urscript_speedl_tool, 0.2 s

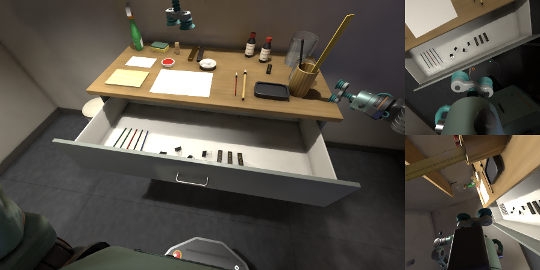R 424 338 454, -60 13 79, 6 99 -12, 40. L -48 136 410, 12 99 0, 68 -8 -73, 40. Camera 718, 0 78 63, 100 0 0

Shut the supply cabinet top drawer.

speedl(in_tool([-0.195, 0.127, -0.064, -0.15, -0.38, 0.02]), a=5) # right
rq_move(0) # right
speedl(in_tool([0.000, 0.000, 0.000, 0.00, 0.00, 0.00]), a=5) # left
rq_move(0) # left
